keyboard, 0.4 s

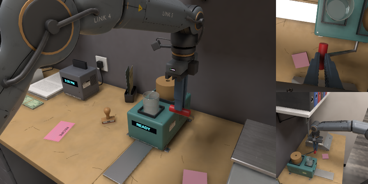R 121 399 609, 0 100 0, 56 0 83, 12. Camera 608, -2 49 87, 100 4 0

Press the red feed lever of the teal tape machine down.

> a17 f59 s26 x2
